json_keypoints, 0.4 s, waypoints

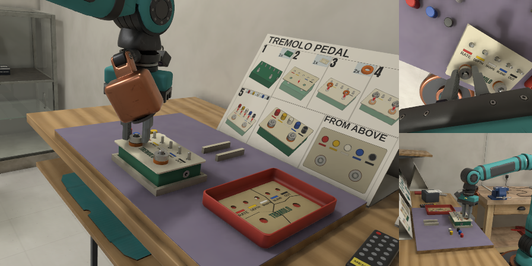R 587 186 79, 0 0 -100, 76 -65 0, 26. Camera 354 -377 312, 52 78 -34, 85 -52 11
{"arm": {"points": [587.3, 186.3, 199.4, 569.8, 201.1, 79.4, 604.8, 171.2, 79.4]}}

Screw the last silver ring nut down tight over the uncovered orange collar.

{"arm": {"points": [587.3, 187.1, 200.0, 564.3, 202.2, 80.0, 610.1, 171.4, 80.0]}}
